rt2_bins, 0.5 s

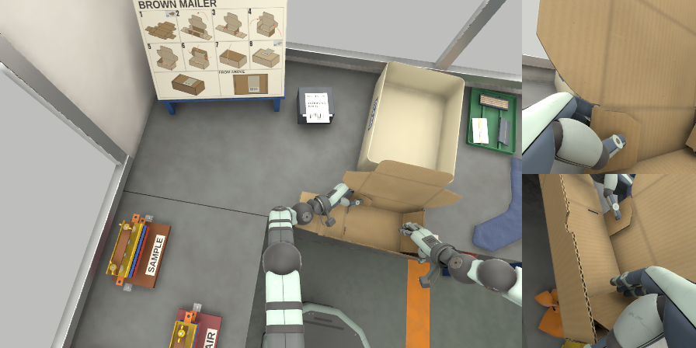R 487 -121 866, -6 -7 -100, 86 49 -9, 81, tips 10 -10 103, 18 93 103, 3 94 103, -10 96 100. L 608 37 860, -2 -93 -37, -95 13 -27, 0, tips 15 -36 101, 18 -51 106, 1 -45 104, -10 -41 101. Base. Camera 304 302 1827, 32 6 -94, 17 -98 0

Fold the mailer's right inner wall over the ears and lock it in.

0 139 133 128 122 127 121 36 128 127 127 128 117 133 128 117 130 128 116 130 128 128 128 128 128 128 255 127 128 127 128 128 128 128 128 128 128 128 128 128 128 128
